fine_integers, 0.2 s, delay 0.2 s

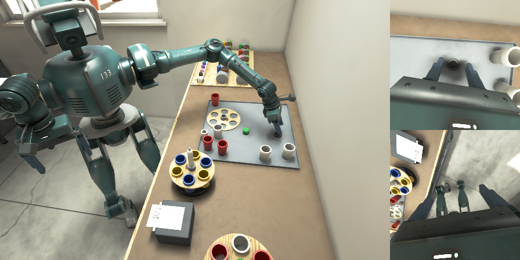R 398 -123 333, 0 0 -100, 0 -100 0, 110. L 404 695 58, 32 28 -90, 67 -74 0, 53. Base. Camera 905 37 777, -66 30 -69, 46 88 -6
39770,-12349,33332,-31414,12,-5,11000,40418,69538,5782,-27282,-10490,-6129,5260,0,0,0

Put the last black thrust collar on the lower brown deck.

39769,-12346,33331,-31413,11,-4,11000,40254,69571,2012,-27284,-10501,-6128,5260,-4,-8,1
